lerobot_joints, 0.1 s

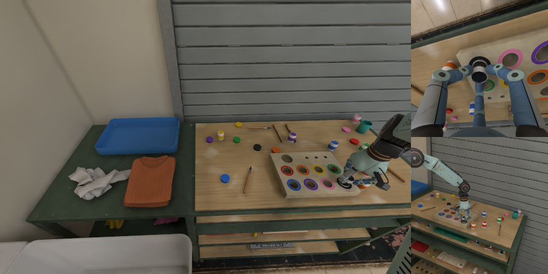R joints 41 24 96 11 48 -92, 389 -346 78, 7 -5 -100, 71 71 2, 27, tips 0 -22 146, 19 10 147, -18 10 147. Torso joints 167. Base. Camera 62 206 622, 73 -3 -69, -5 -100 0
{"j1.pos": 41.4, "j2.pos": 23.6, "j3.pos": 95.7, "j4.pos": 10.5, "j5.pos": 47.7, "j6.pos": -92.3, "grip.pos": 19, "thumb_x.pos": 0.0, "thumb_y.pos": -21.5, "thumb_z.pos": 146.5, "index_x.pos": 18.9, "index_y.pos": 10.5, "index_z.pos": 146.6, "middle_x.pos": -18.4, "middle_y.pos": 10.4, "middle_z.pos": 146.5, "t1.pos": 166.6, "forward.pos": 0.0, "left.pos": 0.0, "turn_left.pos": 0.0}

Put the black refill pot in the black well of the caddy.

{"j1.pos": 41.2, "j2.pos": 24.2, "j3.pos": 96.4, "j4.pos": 10.7, "j5.pos": 46.3, "j6.pos": -92.4, "grip.pos": 9, "thumb_x.pos": 0.0, "thumb_y.pos": -21.0, "thumb_z.pos": 146.0, "index_x.pos": 17.9, "index_y.pos": 10.0, "index_z.pos": 146.1, "middle_x.pos": -17.4, "middle_y.pos": 9.9, "middle_z.pos": 146.0, "t1.pos": 166.6, "forward.pos": 0.2, "left.pos": 0.0, "turn_left.pos": 0.0}
